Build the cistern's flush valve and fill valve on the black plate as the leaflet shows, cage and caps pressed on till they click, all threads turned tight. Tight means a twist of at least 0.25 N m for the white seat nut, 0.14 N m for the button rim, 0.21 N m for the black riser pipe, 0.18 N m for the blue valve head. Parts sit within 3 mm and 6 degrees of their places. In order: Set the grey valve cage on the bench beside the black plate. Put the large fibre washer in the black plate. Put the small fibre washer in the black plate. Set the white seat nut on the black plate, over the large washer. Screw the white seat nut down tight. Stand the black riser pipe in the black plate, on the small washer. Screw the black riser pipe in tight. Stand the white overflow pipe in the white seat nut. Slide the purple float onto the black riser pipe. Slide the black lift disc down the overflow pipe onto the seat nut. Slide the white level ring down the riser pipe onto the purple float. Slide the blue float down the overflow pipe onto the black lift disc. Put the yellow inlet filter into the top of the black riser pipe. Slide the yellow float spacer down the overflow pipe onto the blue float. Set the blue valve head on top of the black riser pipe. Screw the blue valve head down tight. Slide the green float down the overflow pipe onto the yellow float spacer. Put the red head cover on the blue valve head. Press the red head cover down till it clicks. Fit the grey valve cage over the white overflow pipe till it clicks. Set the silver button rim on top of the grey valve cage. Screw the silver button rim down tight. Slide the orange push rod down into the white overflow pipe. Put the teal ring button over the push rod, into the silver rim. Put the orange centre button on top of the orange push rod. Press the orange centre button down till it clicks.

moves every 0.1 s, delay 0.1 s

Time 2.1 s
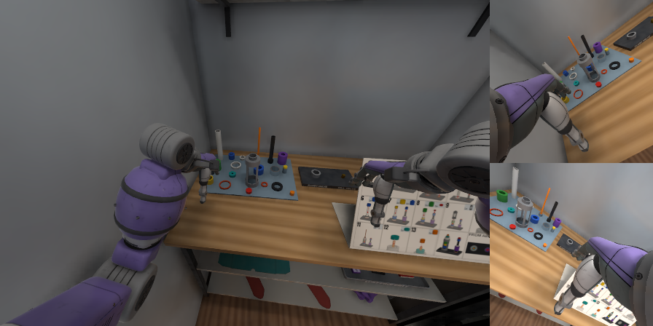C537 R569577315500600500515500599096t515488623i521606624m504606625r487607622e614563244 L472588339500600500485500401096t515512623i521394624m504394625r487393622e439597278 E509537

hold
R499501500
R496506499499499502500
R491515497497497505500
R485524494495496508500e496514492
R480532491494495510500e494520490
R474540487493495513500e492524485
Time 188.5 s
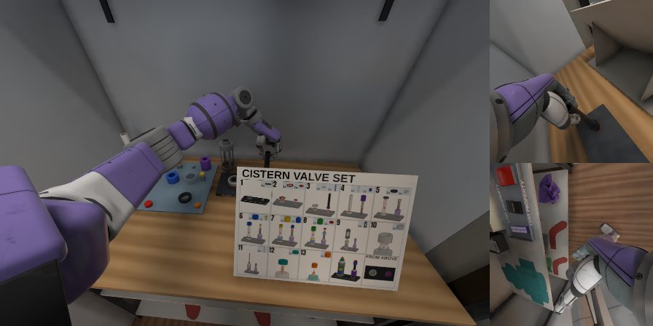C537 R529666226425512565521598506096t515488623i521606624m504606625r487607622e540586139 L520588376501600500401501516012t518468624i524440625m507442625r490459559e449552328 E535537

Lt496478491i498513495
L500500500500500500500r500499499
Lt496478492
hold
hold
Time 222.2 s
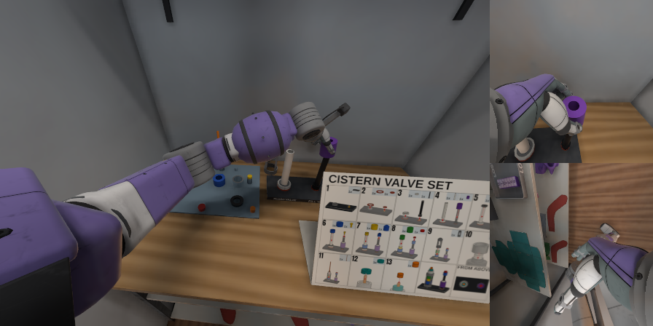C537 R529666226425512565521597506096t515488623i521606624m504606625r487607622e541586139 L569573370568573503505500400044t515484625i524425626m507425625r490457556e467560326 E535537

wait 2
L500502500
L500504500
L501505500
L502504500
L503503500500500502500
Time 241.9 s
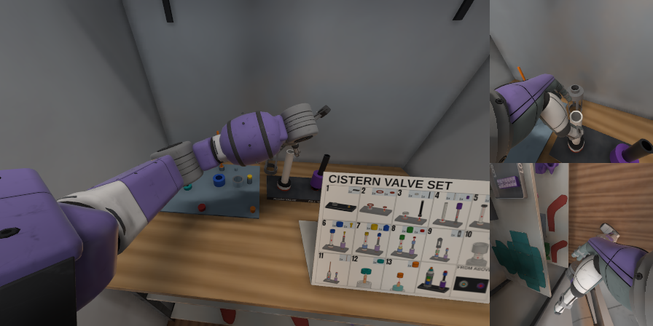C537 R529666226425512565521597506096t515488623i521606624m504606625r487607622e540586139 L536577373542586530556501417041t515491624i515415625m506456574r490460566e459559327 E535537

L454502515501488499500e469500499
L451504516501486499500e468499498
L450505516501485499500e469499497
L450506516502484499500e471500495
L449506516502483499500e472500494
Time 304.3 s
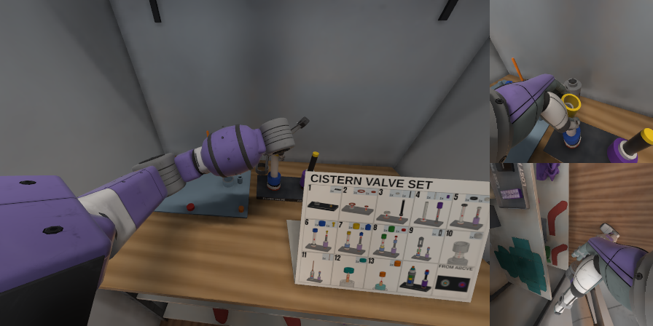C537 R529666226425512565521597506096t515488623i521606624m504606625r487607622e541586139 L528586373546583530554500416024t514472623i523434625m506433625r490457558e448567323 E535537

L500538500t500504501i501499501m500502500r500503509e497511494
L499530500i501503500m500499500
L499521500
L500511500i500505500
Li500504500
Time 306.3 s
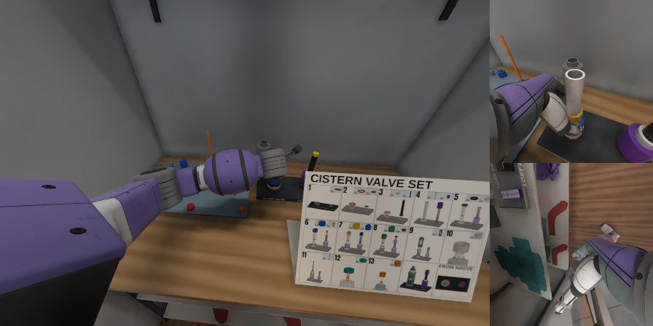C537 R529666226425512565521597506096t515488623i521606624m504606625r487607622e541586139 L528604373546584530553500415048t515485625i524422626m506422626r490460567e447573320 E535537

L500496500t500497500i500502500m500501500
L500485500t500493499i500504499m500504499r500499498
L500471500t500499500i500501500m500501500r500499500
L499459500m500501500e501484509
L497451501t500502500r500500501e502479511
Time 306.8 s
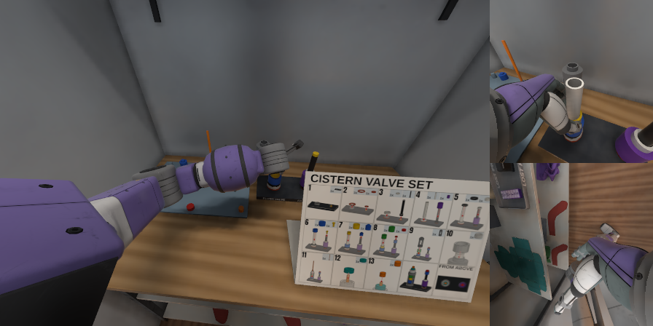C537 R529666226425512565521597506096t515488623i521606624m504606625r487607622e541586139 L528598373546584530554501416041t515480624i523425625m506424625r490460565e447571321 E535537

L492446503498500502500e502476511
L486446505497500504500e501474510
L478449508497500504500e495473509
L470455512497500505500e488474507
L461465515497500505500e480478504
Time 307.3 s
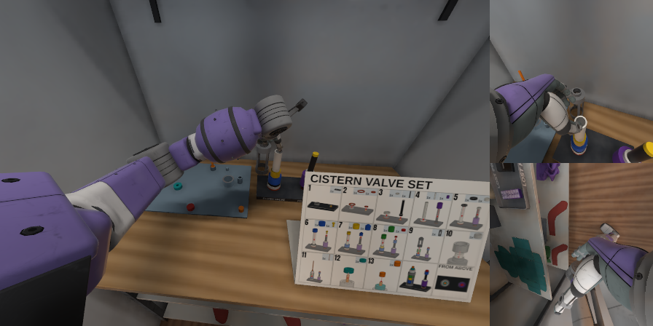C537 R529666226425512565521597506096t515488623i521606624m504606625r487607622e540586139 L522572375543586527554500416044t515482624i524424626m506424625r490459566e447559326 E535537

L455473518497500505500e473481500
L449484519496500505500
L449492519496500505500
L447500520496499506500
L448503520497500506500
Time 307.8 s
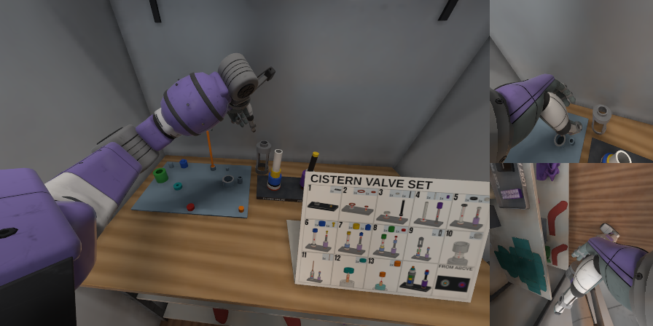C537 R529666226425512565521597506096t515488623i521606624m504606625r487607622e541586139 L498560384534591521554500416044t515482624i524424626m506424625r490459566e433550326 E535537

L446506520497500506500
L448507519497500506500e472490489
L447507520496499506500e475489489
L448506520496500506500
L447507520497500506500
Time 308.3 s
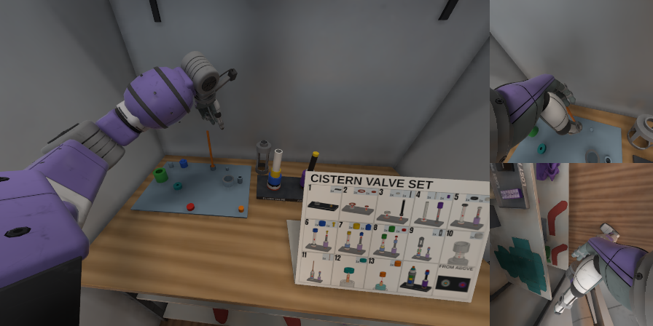C537 R529665226425512565521597506096t515488623i521606624m504606625r487607622e541586139 L471563394524596515554500416044t515482624i524424626m506424625r490459566e418545320 E535537

L448510519497500506500
L448513519497499506500
L450518519496499506500
L454525518496500506500
L457532516497500505500
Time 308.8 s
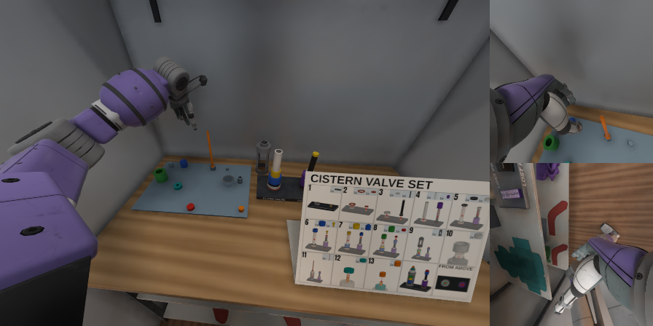C537 R529666226425512565521597506096t515488623i521606624m504606625r487607622e541586139 L444569404514599509554499416044t515482624i524424626m506424625r490459566e412543316 E535537

L463539514498500505500
L469546511497499506500
L478551509497499505500
L485553506498500505500e507513502
L492549504498500504500e508512501
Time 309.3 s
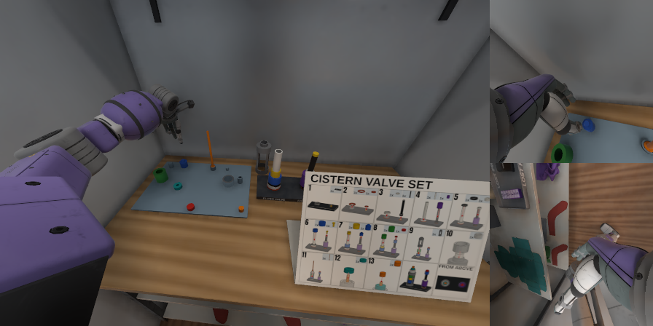C537 R529666226425512565521597506096t515488623i521606624m504606625r487607622e541586139 L425590410505600502555499416044t515482624i524424626m506424625r490459566e413548316 E535537

L496544502499500503500
L499535501499500502500
L500525500
L501512500
hold
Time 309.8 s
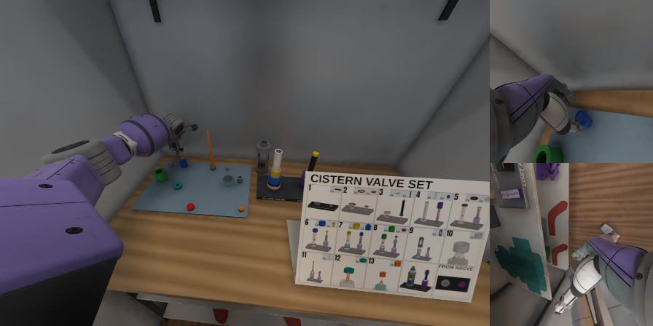C537 R529666226425512565521597506096t515488623i521606624m504606625r487607622e541586139 L423611411501600500554499416044t515482624i524424626m506424625r490459566e417554317 E535537

L500499500
hold
hold
L500508500500500501500
L500516500
L501521500
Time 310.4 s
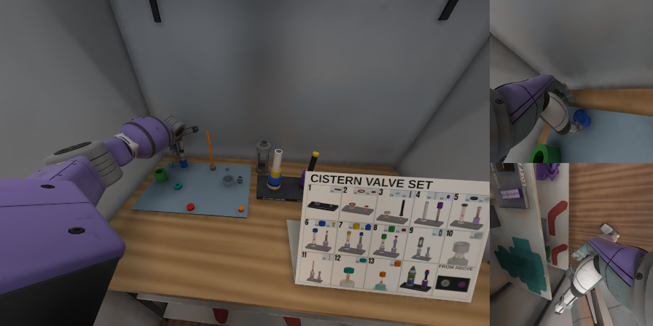C537 R529666226425512565521597506096t515488623i521606624m504606625r487607622e541586139 L423612411500600500554500416044t515482624i524424626m506424625r490459566e417555317 E535537

L501522500
L500519499
L500514499
L500507500
hold
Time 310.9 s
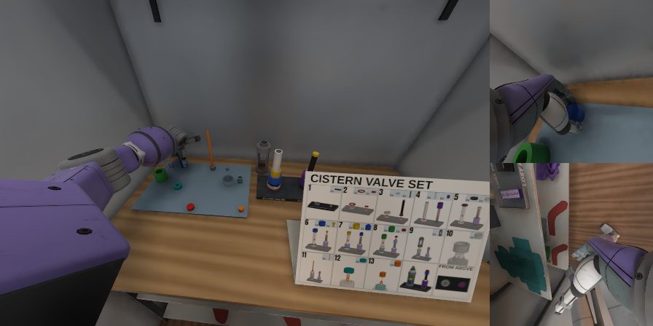C537 R529666226425512565521597506096t515488623i521606624m504606625r487607622e541586139 L423622411500600500554500416044t515482624i524424626m506424625r490459566e420559317 E535537

hold
L500500500
Lt500497500i500504500m500502500
Lt500495500i500506500m500505500
Li500506500
Lt500496500i500506500m500505500
Lt500496500i500506500m500505500
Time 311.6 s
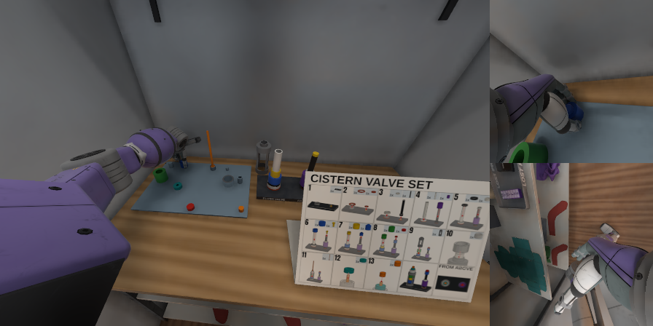C537 R529666226425512565521597506096t515488623i521606624m504606625r487607622e541586139 L423623411500600500554500416035t515479624i524429626m506428625r490459566e421559318 E535537

Li500506500m500505500
Lt500501500i500501499m500505500
Lt500499500i500503499m501500500
Lt500493499i499505499m500501499r500500499
Lt501489498m500501499r500500497
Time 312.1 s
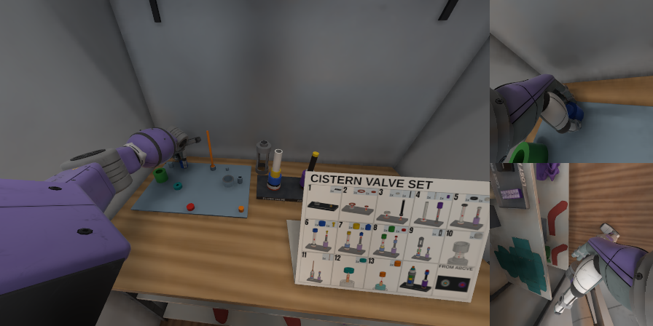C537 R529666226425512565521597506096t515488623i521606624m504606625r487607622e541586139 L423623411500600500554500416031t515479625i524432625m506433625r490459566e421559318 E535537

Lt501491498
Lr500500497
Lt501493499i500506499m500503499r500500497
Lr500500497
Lr500500497
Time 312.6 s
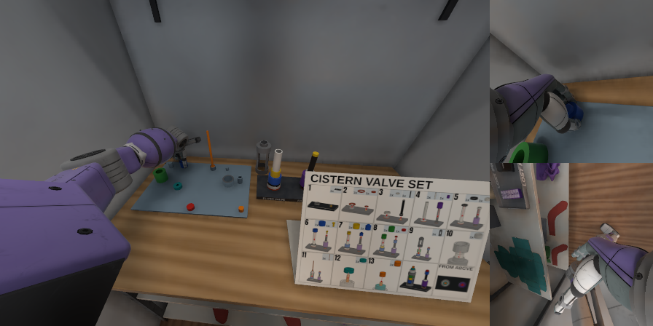C537 R529666226425512565521597506096t515488623i521606624m504606625r487607622e541586139 L423623411500600500554500416030t515477624i524433626m506432625r490459562e421559318 E535537

L500498500r500500497
L500489500t501492498r500499498
L501477499r500499498
L504465497t501491498
L508458495500499500500r500499499
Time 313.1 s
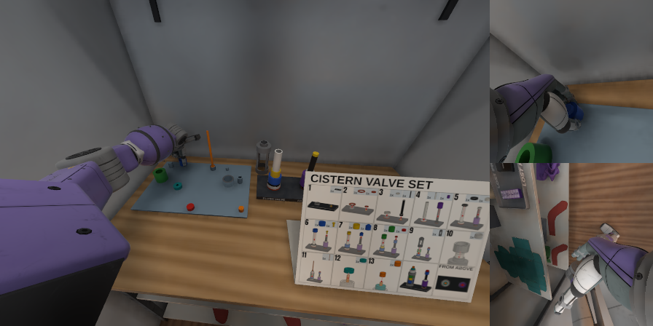C537 R529666226425512565521597506096t515488623i521606624m504606625r487607622e541586139 L423617411500600500554500416029t515477624i525433626m506433625r490458558e417556317 E535537

L513455491r500499499
L518454486500499500500t501490499i498506498m500503499
L523457482499498500500r500499499
L526460480499498500500e493485498
L529461478499498500500
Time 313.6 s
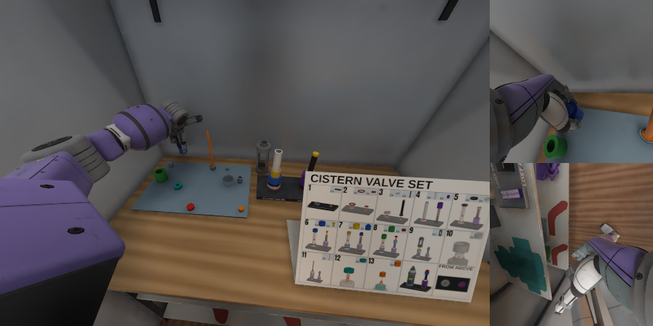C537 R529666226425512565521597506096t515488623i521606624m504606625r487607622e541586139 L430596405499600500556501417029t515477624i524433626m506433625r490457557e412550315 E535537

L529462477
L530462477499498500500
L529462477
L529463478500498499500
L527466480
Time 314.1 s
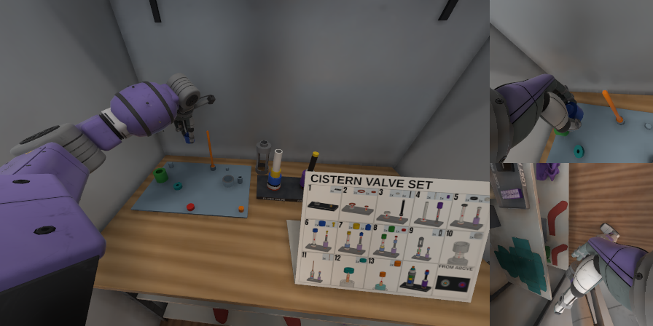C537 R529666226425512565521597506096t515488623i521606624m504606625r487607622e541586139 L445576394499600500559501419029t515477625i524433626m506433625r490457557e412545316 E535537

L524471483499499500500
L519478487
L511488492
L504496497
hold
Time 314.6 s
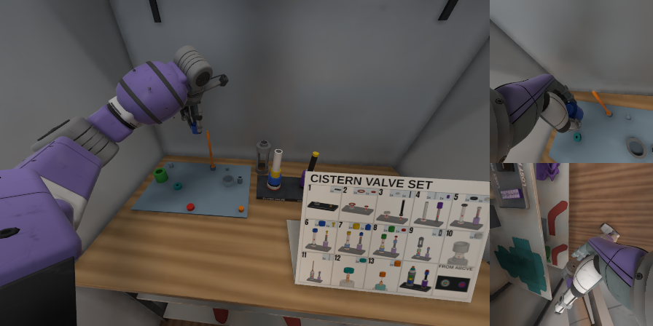C537 R529666226425512565521598506096t515488623i521606624m504606625r487607622e540586139 L456563386499600500560500420029t515477625i524433626m506433625r490457557e417544320 E535537

hold
hold
B502497497
B505491493
B508485487
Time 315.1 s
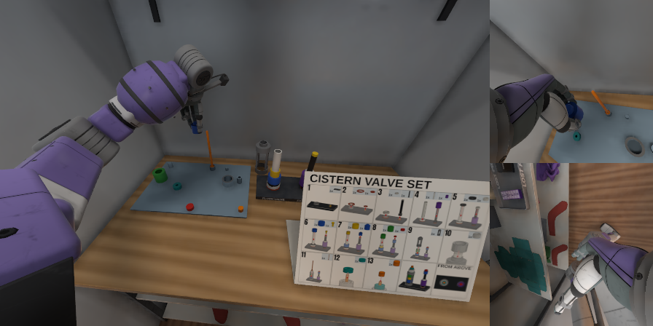C537 R529666226425513565522597506096t515488623i521606624m504606625r487607622e541586139 L456563385500600500560500420029t515477625i524433626m506433625r490457557e418544320 E535537

B512479482
B515473477
B517469474
B518466471
B519464469
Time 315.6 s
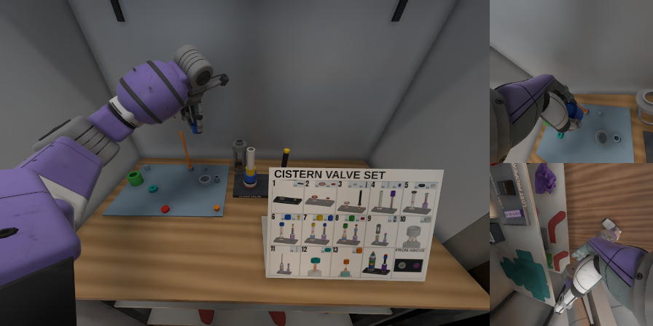C537 R529666226425513565521597506096t515488623i521606624m504606625r487607622e539586140 L456563385500600500560500420029t515477625i524433626m506433625r490457557e415544319 E535537

B520462467
B521462467
B520463469
B518466471
B516469474
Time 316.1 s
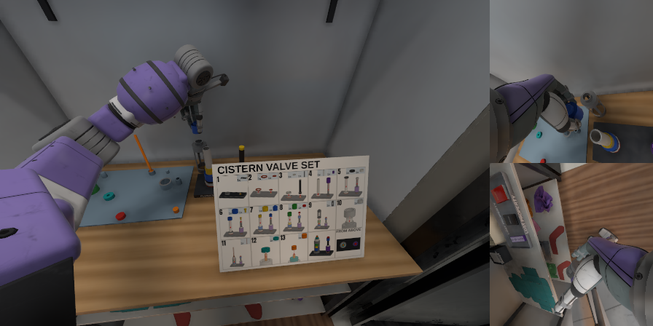C537 R529666226425512565521598506096t515488623i521606624m504606625r487607622e539586140 L456563385499600500560500420029t515477625i524433626m506433625r490457557e414544319 E535537

B514474477
B511480482
B508486487
B505492493
hold
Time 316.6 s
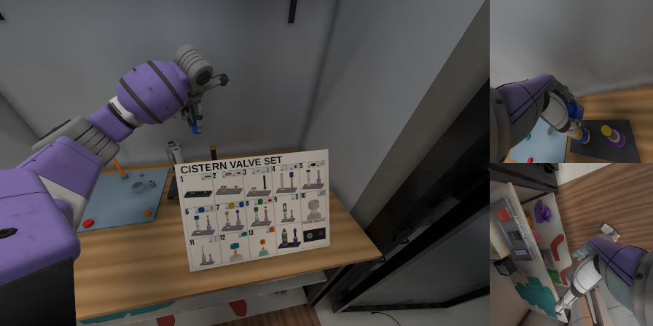C537 R529666226425512565521598506096t515488623i521606624m504606625r487607622e540586139 L456563385499600500560500420029t515477625i524433626m506433625r490457557e417544320 E535537

hold
hold
hold
hold
L505506496
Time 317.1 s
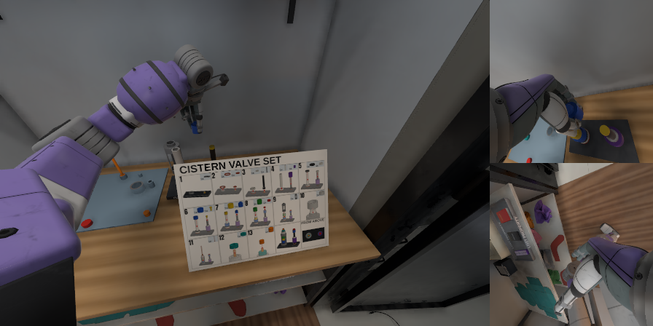C537 R529666226425512565521597506096t515488623i521606624m504606625r487607622e541586139 L456563385500600500560500420029t515477625i524433626m506433625r490457557e418544320 E535537

L510512493
L514516490500499500500
L516517489500498500500
L514516490
L511513493
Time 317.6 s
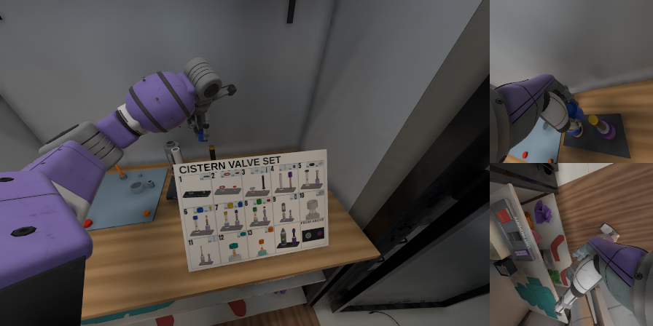C537 R529666226425512565521597506096t515488623i521606624m504606625r487607622e541586139 L462570381500600500561500421029t515477625i524433626m506433625r490457557e419546320 E535537

L506507496
hold
hold
hold
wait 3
Le496494499
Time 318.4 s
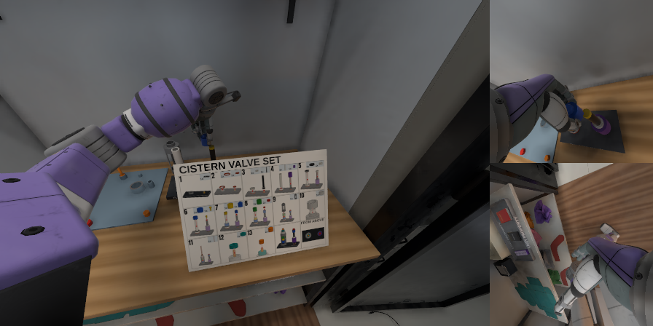C537 R529666226425512565521597506096t515488623i521606624m504606625r487607622e541586139 L464572380500600500561500421029t515477625i524433626m506433625r490457557e420548320 E535537

Le495487500
Le493482499
Le494482499
Le495482499
Le496483499
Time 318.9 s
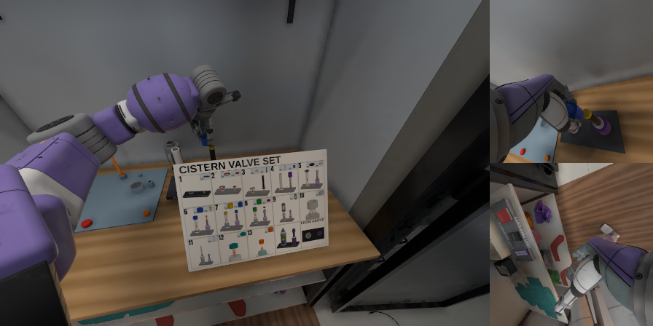C537 R529666226425512565521597506096t515488623i521606624m504606625r487607622e541586139 L464572380499600500561500421029t515477625i524433626m506433625r490457557e417541320 E535537

Le497485499
Le497485499
Le498484499
Le498485499
Le499485499
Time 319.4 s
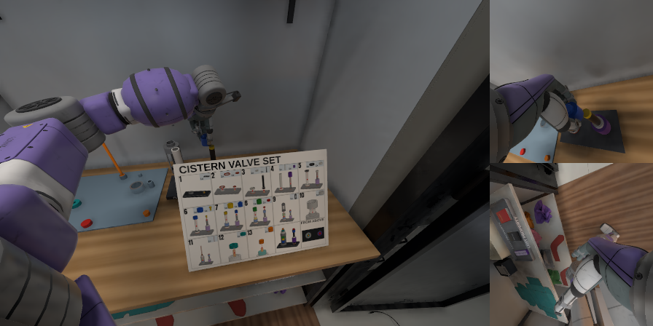C537 R529666226425512565521597506096t515488623i521606624m504606625r487607622e541586139 L464572380500600500561500421029t515477625i524433626m506433625r490457557e416534320 E535537

Le499486499
Le499484499
Re501500500 Le500484498
Re502500500 Le501484498
Le502484498
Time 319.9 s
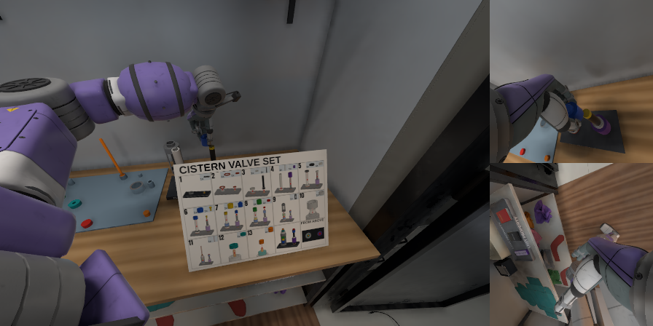C537 R529666226425512565521598506096t515488623i521606624m504606625r487607622e541586139 L464573380500600500561500421029t515477625i524433626m506433625r490457557e415526319 E535537

Le502483498
hold
hold
hold
hold
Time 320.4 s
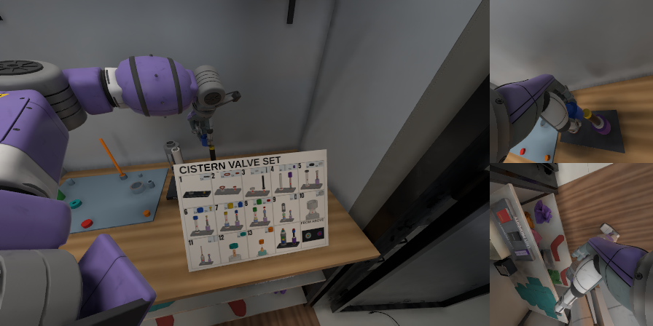C537 R529666226425512565521598506096t515488623i521606624m504606625r487607622e541586139 L464573380500600500561500421029t515477625i524433626m506433625r490457557e416520318 E535537

Lt502490498i500506499r500500499
hold
hold
L502502501503500496500
L504504503505500493500
L505506503506500491500
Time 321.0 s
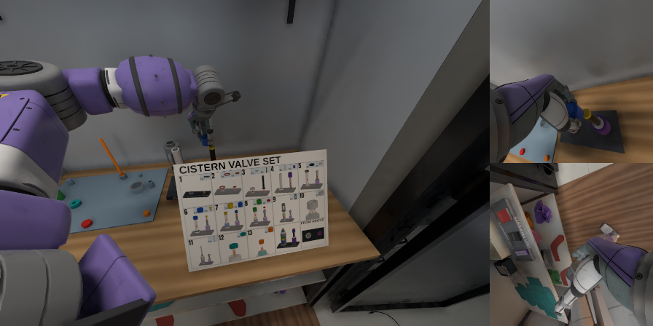C537 R529666226425512565521597506096t515488623i521606624m504606625r487607622e541586139 L464573380501600501561500421029t516477625i525433626m506433625r490457556e415520318 E535537

L504505503506500492500
L503503502504500495500
L501501501
hold
hold
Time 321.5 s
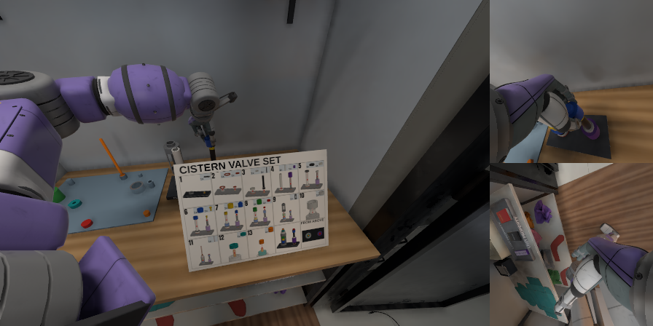C537 R529666226425512565521597506096t515488623i521606624m504606625r487607622e541586139 L466575382512599509561500421029t516477625i525433626m506433625r490457556e412523316 E535537

hold
L500502500
L501503500
L501504501
L501503501
L502503501498500502500
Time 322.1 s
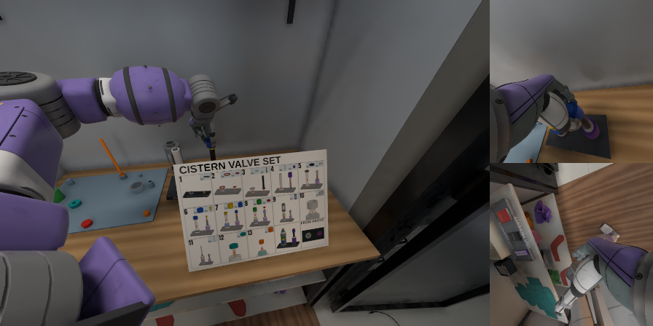C537 R529666226425512565521597506096t515488623i521606624m504606625r487607622e541586139 L466576382512599509561500421029t516477625i525433626m506433625r490457556e412523317 E535537

L503502502496500505500
L502503502496500505500
L501504501497500504500
L500505500498500503500
L501505500498500503500
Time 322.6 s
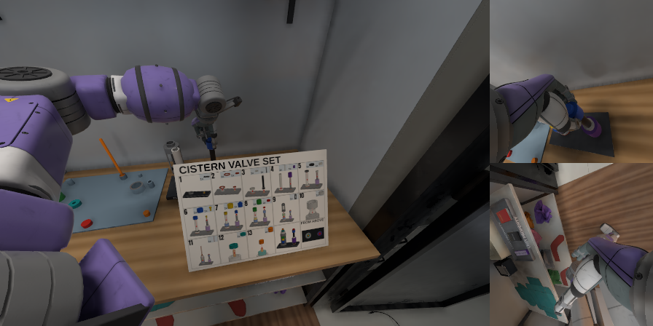C537 R529666226425512565521597506096t515488623i521606624m504606625r487607622e541586139 L467578382505600503561499421029t516477625i525433626m506433625r490457556e416522319 E535537

L501505501498500503500
L502505501498500503500
L501506501498500502500
L500500500500500500500
hold
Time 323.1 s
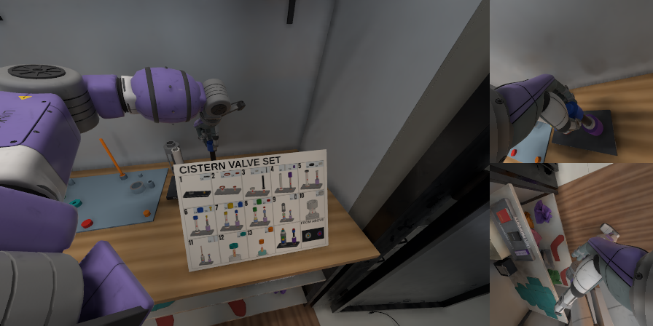C537 R529666226425512565521597506096t515488623i521606624m504606625r487607622e541586139 L467580383501600500561499421029t516477625i525433626m506432625r490457556e420521321 E535537

L500496500
L500497500500500500500t500491497
hold
hold
Lt500489498i499507498
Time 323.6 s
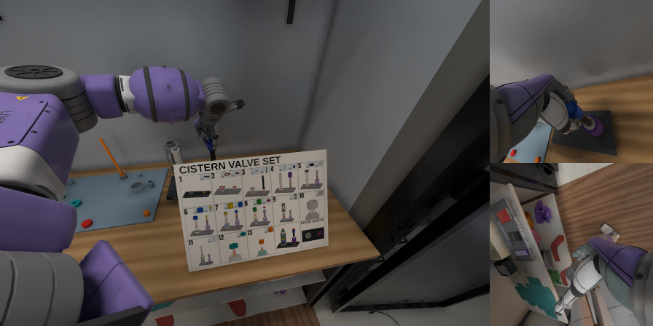C537 R529666226425512565521597506096t515488623i521606624m504606625r487607622e541586139 L467579382502600501561500421029t516476624i525433626m506432625r490457556e419521320 E535537

L500501500499500501500t501481496i498511497m499508498r500501501
L500502500499501501500t503472491i497516495m499512496
L500503500t503471491r500500501
L500503500500503500500i497517495m500513496
L500502500500518500500r499499499
